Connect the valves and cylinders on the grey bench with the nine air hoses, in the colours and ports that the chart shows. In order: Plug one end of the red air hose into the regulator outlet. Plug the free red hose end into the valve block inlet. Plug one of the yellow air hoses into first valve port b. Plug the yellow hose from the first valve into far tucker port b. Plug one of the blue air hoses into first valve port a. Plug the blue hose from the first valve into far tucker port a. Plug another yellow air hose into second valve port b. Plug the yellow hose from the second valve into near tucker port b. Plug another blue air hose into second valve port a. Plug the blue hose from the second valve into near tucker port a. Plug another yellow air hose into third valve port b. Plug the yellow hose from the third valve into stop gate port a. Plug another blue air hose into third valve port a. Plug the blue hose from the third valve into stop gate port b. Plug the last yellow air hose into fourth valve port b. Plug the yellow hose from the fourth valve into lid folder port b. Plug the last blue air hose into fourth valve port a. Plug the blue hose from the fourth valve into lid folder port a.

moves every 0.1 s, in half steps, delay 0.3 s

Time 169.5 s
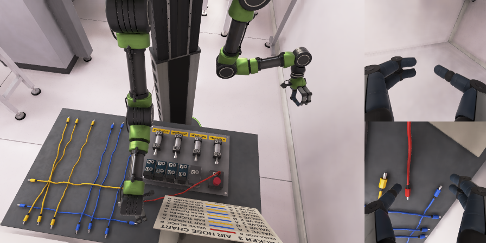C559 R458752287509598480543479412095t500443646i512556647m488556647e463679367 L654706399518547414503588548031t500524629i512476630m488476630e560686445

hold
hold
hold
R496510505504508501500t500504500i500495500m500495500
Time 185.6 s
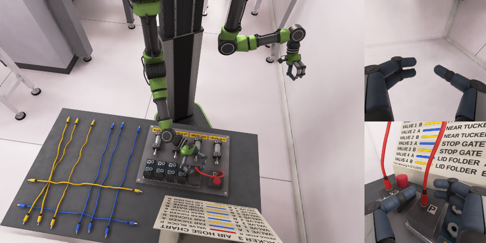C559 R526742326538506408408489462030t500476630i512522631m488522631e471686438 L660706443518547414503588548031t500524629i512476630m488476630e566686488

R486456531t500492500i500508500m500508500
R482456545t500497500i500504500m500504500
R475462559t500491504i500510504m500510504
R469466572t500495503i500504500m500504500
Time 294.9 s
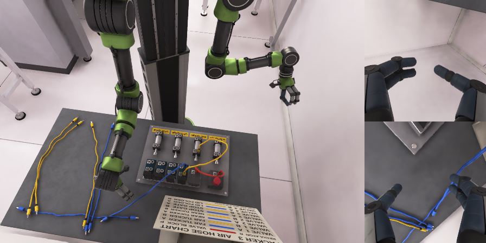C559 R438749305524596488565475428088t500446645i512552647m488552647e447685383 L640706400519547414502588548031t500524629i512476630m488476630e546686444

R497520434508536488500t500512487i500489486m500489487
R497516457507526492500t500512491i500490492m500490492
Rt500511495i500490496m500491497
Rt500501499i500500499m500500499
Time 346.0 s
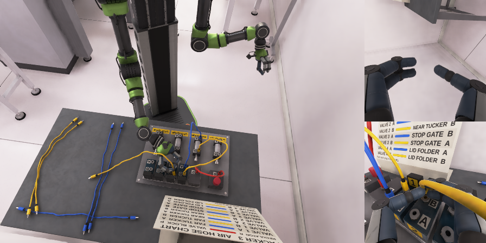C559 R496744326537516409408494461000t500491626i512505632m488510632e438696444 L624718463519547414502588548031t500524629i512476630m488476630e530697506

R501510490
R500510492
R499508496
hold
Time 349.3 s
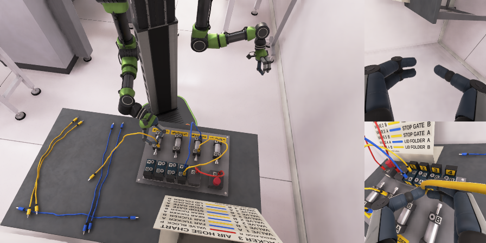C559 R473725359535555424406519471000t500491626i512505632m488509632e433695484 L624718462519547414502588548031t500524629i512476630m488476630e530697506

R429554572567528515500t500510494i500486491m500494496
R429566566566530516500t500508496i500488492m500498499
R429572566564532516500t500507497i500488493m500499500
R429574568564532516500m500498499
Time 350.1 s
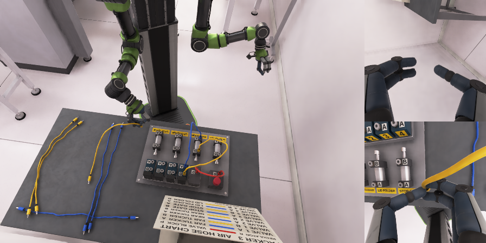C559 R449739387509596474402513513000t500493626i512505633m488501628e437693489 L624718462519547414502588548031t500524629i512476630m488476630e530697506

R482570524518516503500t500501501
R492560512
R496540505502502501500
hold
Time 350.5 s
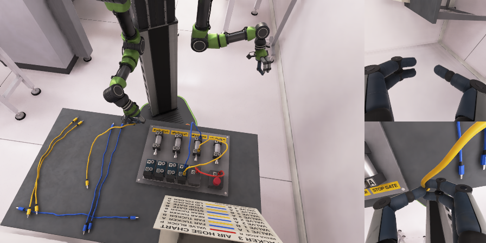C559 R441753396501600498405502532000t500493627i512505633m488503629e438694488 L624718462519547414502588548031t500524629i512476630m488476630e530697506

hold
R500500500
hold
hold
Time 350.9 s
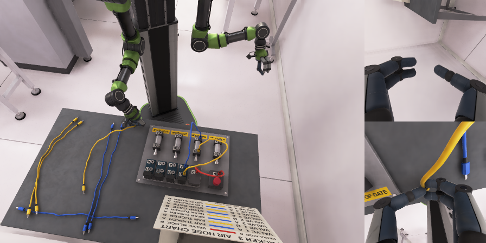C559 R440759397500600500406500534000t500493628i512505634m488504629e438694488 L624718462519547414502588548031t500524629i512476630m488476630e530697506

hold
hold
hold
hold
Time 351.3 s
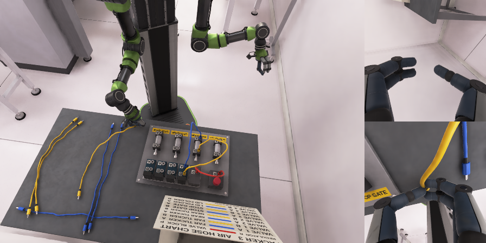C559 R441759397500600500406500534000t500493628i512505634m488504629e438694488 L624718462519547414502588548031t500524629i512476630m488476630e530697506

R497506497
R494514492
R493520487
R493522487
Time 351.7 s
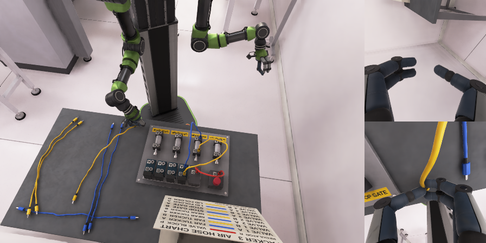C559 R441759397500600500406500534000t500493628i512505634m488504629e438694488 L624718462519547414502588548031t500524629i512476630m488476630e530697506

R494522486
R494524486i500492495m500499501
R494524486t500502499i500491494m500499501
R493524487i500491493
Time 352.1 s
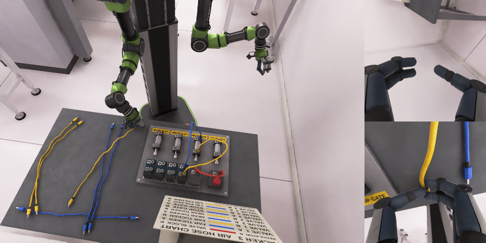C559 R440762395500600500406500534000t500493628i512506634m488504628e437695485 L624718462519547414502588548031t500524629i512476630m488476630e530697506

R494518492t500500499i500495494m500503503
R495512494t500496501i500503495m500508505
Rt500493501i500508496m500512505
Ri500511499m500513505
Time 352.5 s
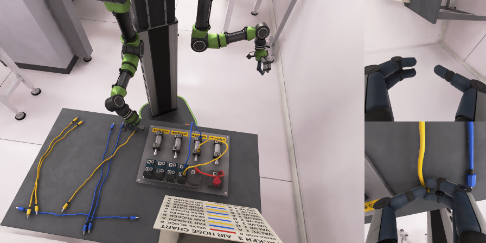C559 R439765393501600500406500534000t500492628i512506636m488502625e437695482 L624718462519547414502588548031t500524629i512476630m488476630e530697506

Rm500513506
Ri500503500m500513506
Ri500501500m500512507
Rt500496500i500504500m500515506
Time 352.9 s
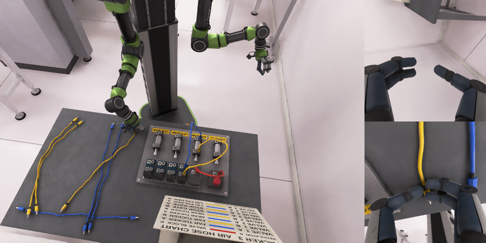C559 R439766392500600500406500534008t500485629i512512631m488508626e437695482 L624718462519547414502588548031t500524629i512476630m488476630e530697506

Rt500495500i500505500m500516506
Rm500517506
Rm500514506
Rt500498500i500503500m500501500
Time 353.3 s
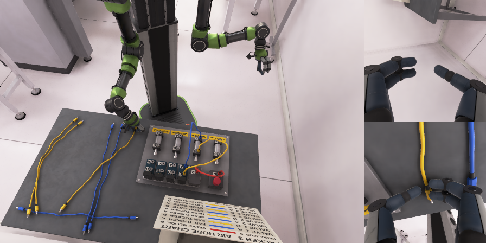C559 R439765392500600500406500534016t500483629i512516631m488516628e437695482 L624718462519547414502588548031t500524629i512476630m488476630e530697506

Rt500498500m500493498
Rm500491497
R499498502
hold
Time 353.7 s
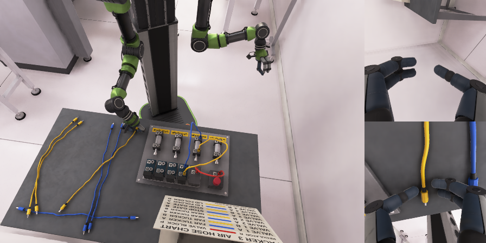C559 R439766392500600500406500534028t500479629i512520631m488529633e437695482 L624718462519547414502588548031t500524629i512476630m488476630e530697506

R500496500
R500494500
hold
hold
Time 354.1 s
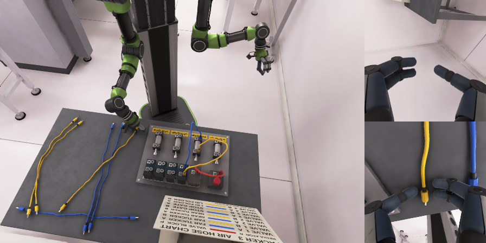C559 R439766393500600500406500534026t500478629i512521631m488521631e437695482 L624718462519547414502588548031t500524629i512476630m488476630e530697506

hold
hold
R498504499t500498500i500502500m500502500
R498508499502500501500
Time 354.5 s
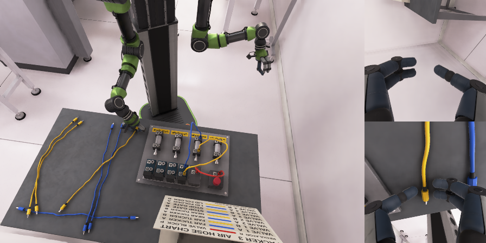C559 R439765392500600500406500534026t500478629i512521631m488521631e437695482 L624718462519547414502588548031t500524629i512476630m488476630e530697506

R498512499
R500510500
R499510502
R499508502
hold
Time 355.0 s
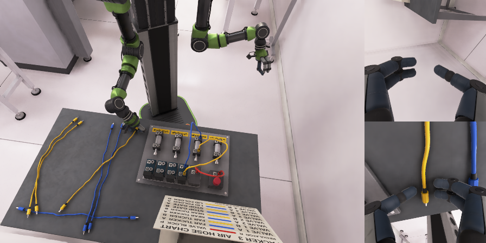C559 R439767392500600501406500534030t500476629i512523631m488523631e437695481 L624718462519547414502588548031t500524629i512476630m488476630e530697506

hold
hold
Rt500503501i500495500m500495500
Rt500504501
Ri500495500m500495500
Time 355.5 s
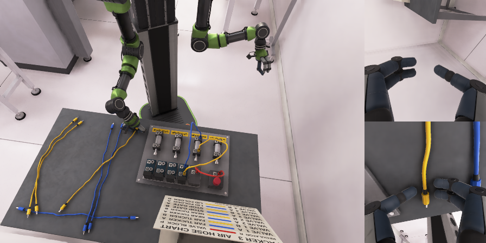C559 R439768392500600500406500534030t500476629i512523631m488523631e437695481 L624718462519547414502588548031t500524629i512476630m488476630e530697506

Rt500504501i500495500m500495500
R497502501t500504501i500495500m500495500 L497498501
Rt500504501i500495500m500495500
Rt500504501i500495500m500495500
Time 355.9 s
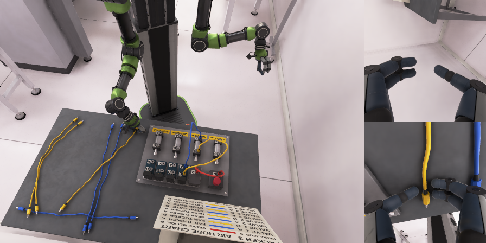C559 R439768392500600500406500534020t500480629i512518631m488518631e437695481 L624718462519547414502588548031t500524629i512476630m488476630e530697506

Rt500504501i500495500m500495500
Rt500505501i500495500m500495500
R497494503t500505500i500494499m500494499
R499486504t500499500i500494499m500500499
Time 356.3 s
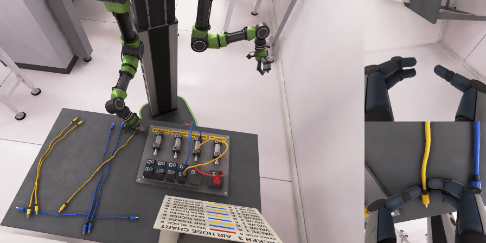C559 R439767392500600500406500534009t500486629i512512631m488512631e437695481 L624718462519547414502588548031t500524629i512476630m488476630e530697506

R499472502m500500499
R499458502i500494499
R500446500i500494500
R499446502
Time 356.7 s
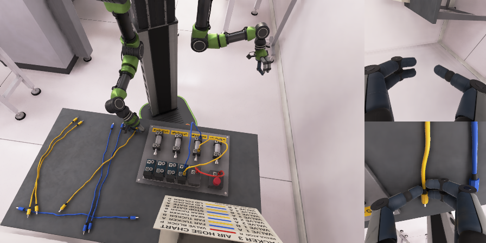C559 R439766392500600501406500534006t500486630i512507631m488511631e437695482 L624718462519547414502588548031t500524629i512476630m488476630e530697506

R499458502t500504498i500498498m500497499
Rt500510494i500494495m500493496
Rt500516490i500490492m500488494
R498498499t500516489i500488492m500488493
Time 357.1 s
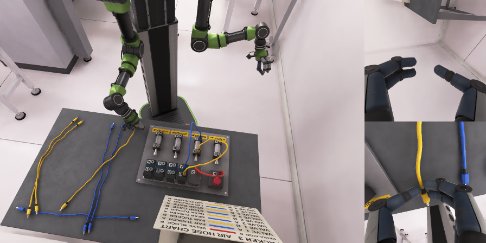C559 R439758392500600501406500534006t500485630i512504632m488511631e437695483 L624718462519547414502588548031t500524629i512476630m488476630e530697506

hold
hold
hold
hold
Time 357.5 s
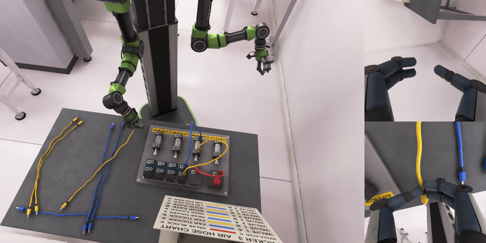C559 R439757392500600501406500534001t500488628i512504630m488508630e437695483 L624718462519547414502588548031t500524629i512476630m488476630e530697506

hold
hold
hold
hold
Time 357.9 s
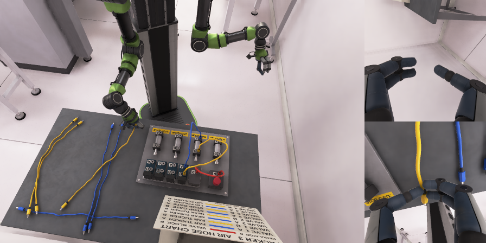C559 R439757392500600501406500534001t500488628i512504630m488508630e437695482 L624718462519547414502588548031t500524629i512476630m488476630e530697506

hold
hold
hold
hold
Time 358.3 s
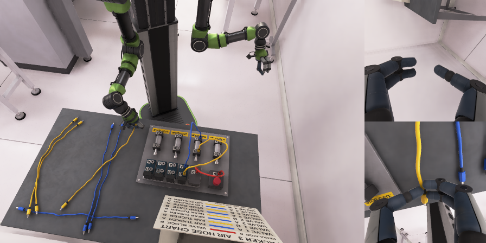C559 R439757392500600501406500534000t500488627i512504630m488508630e437695482 L624718462519547414502588548031t500524629i512476630m488476630e530697506

hold
hold
hold
Rt500513492
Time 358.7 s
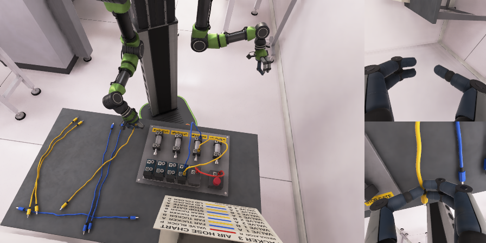C559 R439757392500600501406500534000t500489627i512504630m488508630e437695482 L624718462519547414502588548031t500524629i512476630m488476630e530697506

R503496499497500503500
R521472486488500511500
R542444473476498522500
R559410464461498530500
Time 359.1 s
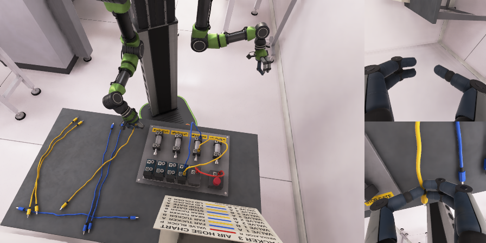C559 R439757392500600500406500534000t500489627i512504630m488508630e437695483 L624718462519547414502588548031t500524629i512476630m488476630e530697506

R563388467448498534500
R546376481436496530500
R525370495429494526500
R501370509427492519500
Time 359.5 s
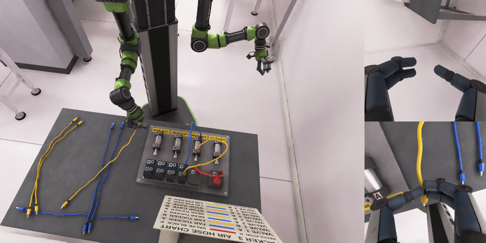C559 R446745387485598484406491534000t500489627i512504630m488508630e432694488 L624718462519547414502588548031t500524629i512476630m488476630e530697506

R486372519424490514500
R481376519425486512500
R491384514426482510500m500489494
R528408490432474504500
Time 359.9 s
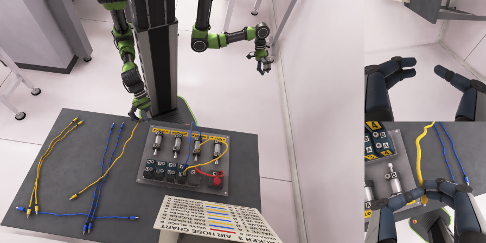C559 R449724386475581447406493533000t500490627i512504631m488508630e421687503 L624718462519547414502588548031t500524629i512476630m488476630e530697506

R565436460441466501500
R592470426454462498500
R601496399465464499500
R589512375473470500500
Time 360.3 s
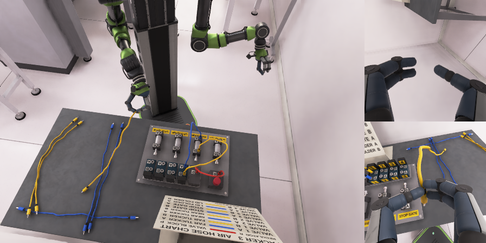C559 R452708385482555418402501522000t500490627i512504631m488508630e413679514 L624718463519547414502588548031t500524629i512476630m488476630e530697506

R571520359477476501500i500487491
R550522348479480502500
R536524344479484502500
R529524341479484502500
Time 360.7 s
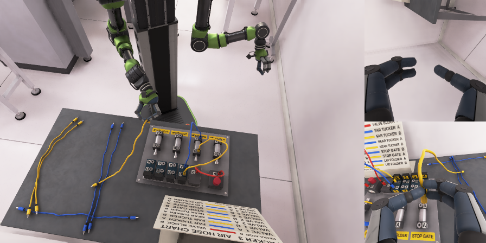C559 R467708367497539408400503504000t500490626i512504631m488508630e419689499 L624718462519547414502588548031t500524629i512476630m488476630e530697506

R530528344479484502500
R548530360477482501500
R571536386474478502500
R596546436474476502500
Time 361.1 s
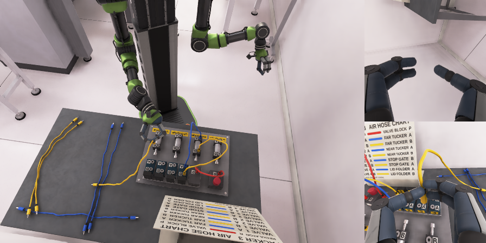C559 R474712341506528404400502495000t500491626i512504631m488508630e429696477 L624718462519547414502588548031t500524629i512476630m488476630e530697506

R607554479476476503500
R589558503485480502500
R558558501489488501500
R528556490
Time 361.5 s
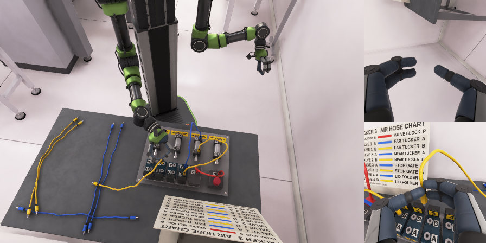C559 R487719327517515403402499482000t500491626i512504631m488508630e434697459 L624718462519547414502587548031t500524629i512476630m488476630e530697506

R514552483
R505536485
R500520492
hold
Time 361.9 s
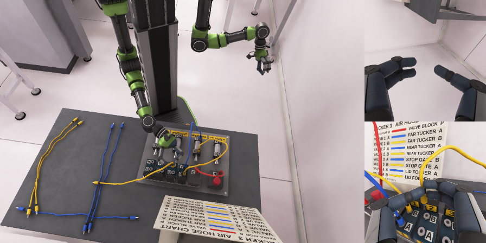C559 R495728326522510403403498478000t500491626i512504631m488508630e437697453 L624718462519547414502588548031t500524629i512476630m488476630e530697506

hold
hold
hold
hold
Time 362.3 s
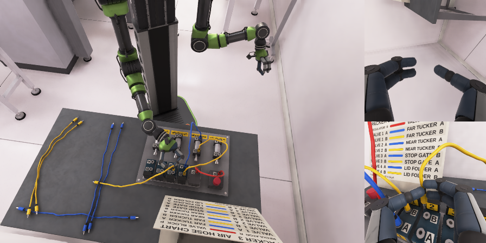C559 R496730325522510403403498477000t500491626i512504631m488508630e437697452 L624718462519547414502588548031t500524629i512476630m488476630e530697506

R497512501501498504500
R497524503500498508500
R496534507499498510500
R498534508497498510500
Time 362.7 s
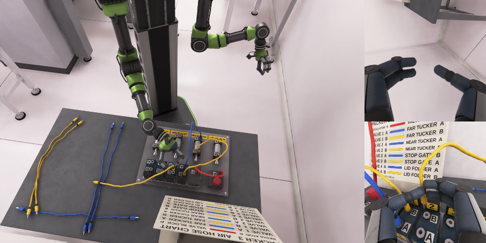C559 R496731325522510403403498477000t500490626i512504631m488508630e437697451 L624718462519547414502588548031t500524629i512476630m488476630e530697506

R498528506
R499522504
R497516501
R499512497
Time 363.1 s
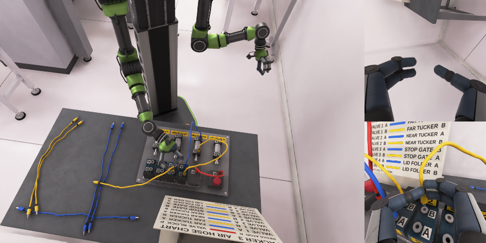C559 R495736325523510403403493476000t500491626i512504631m488508630e438697450 L624718462519547414502588548031t500524629i512476630m488476630e530697506

R499510496
R501508496
R501508496
R501508498
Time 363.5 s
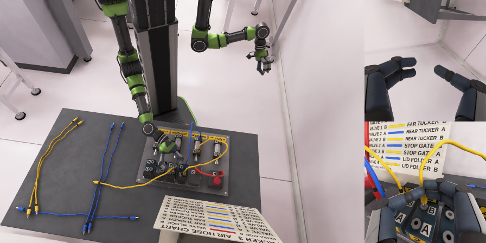C559 R495739325523510403403492476000t500491626i512504631m488508630e438696449 L624718462519547414502588548031t500524629i512476630m488476630e530697506

R499510502
R497514503
R496516505
R496518505
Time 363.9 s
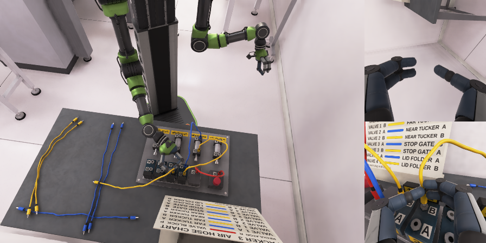C559 R496740324523510403403492476000t500491626i512504631m488508630e439696448 L624718462519547414502588548031t500524629i512476630m488476630e530697506

R497516503t500512493
R496520505502500501500
R496520505
R496522507
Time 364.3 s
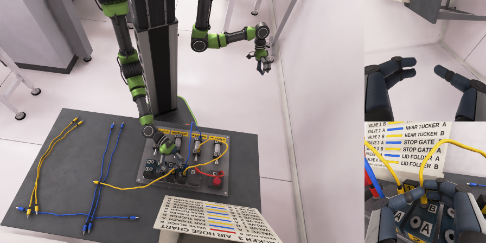C559 R496742325523510403403492476000t500490626i512504631m488508630e439696447 L624718462519547414502588548031t500524629i512476630m488476630e530697506

hold
R497516503
R498516499
R499516496
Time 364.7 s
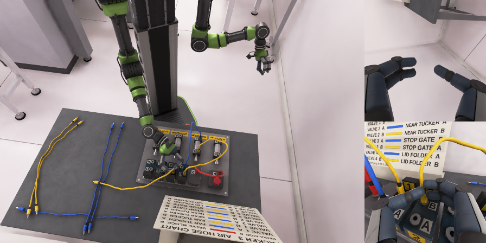C559 R495743325523510403403492476000t500491626i512504631m488508630e439696446 L624718462519547414502588548031t500524629i512476630m488476630e530697506

hold
R499514496
R499512497
R498510499
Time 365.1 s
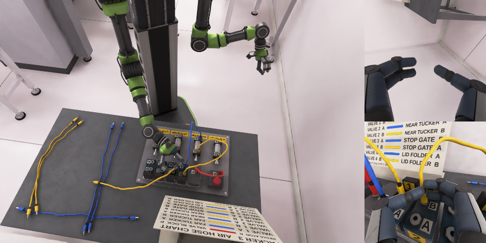C559 R496743325523510403403492476000t500491626i512505631m488508630e439696445 L624718463519547414502588548031t500524629i512476630m488476630e530697506

R497510501
hold
hold
hold
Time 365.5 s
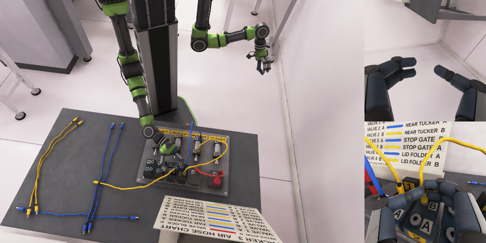C559 R496743325523511403403492476000t500491626i512504631m488508630e439696446 L624718463519547414502588548031t500524629i512476630m488476630e530697506

R497502501
R497492501i500487491
Rt500506496i500494494m500495495
Rt500495501i500507498m500506499
Rt500487503i500515499m500511500
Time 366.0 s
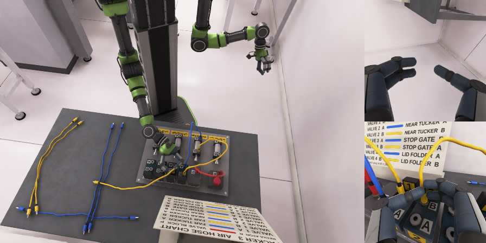C559 R496743325523511403403492476000t500491626i512504631m488508630e439696446 L624718462519547414502588548031t500524629i512476630m488476630e530697506

R497494501t500485504i500517499m500513501
Rt500487503m500511501
Rt500495501i500507500
Rt500499500i500502500m500502500
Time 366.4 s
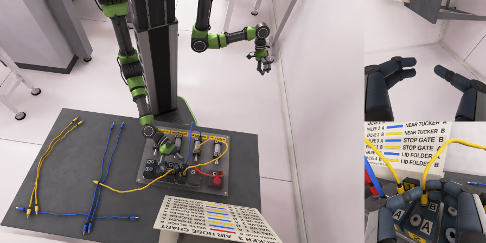C559 R496742325523511403403492476018t500481629i512516630m488517630e439696447 L624718462519547414502588548031t500524629i512476630m488476630e530697506

R499496502t500501500
R497480510
R496464520t500496500i500504500m500505500
R492456533t500493500i500507500m500508500
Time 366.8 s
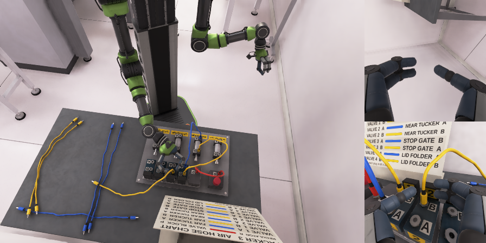C559 R495742325523511403403492476030t500476630i512523630m488522630e439696447 L624718462519547414502588548031t500524629i512476630m488476630e530697506

R489456543t500496500i500504500m500504500
R486462558t500490505i500510505m500510505
R482466570t500496501i500504500m500504500
R480472586t500489510i500511510m500511510
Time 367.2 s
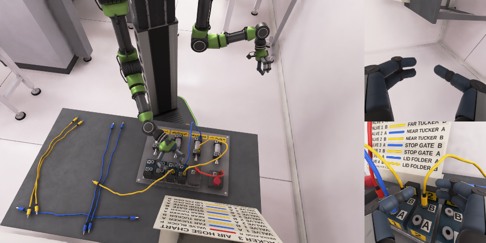C559 R495737329523511403403492476040t500471630i512528631m488528630e436697454 L624718462519547414502588548031t500524629i512476630m488476630e530697506

R475476599t500492512i500509512m500509512
R471484614
R470490623497498501500t500495506i500503506m500503506
R468498622501496503500t500496503i500503503m500503503
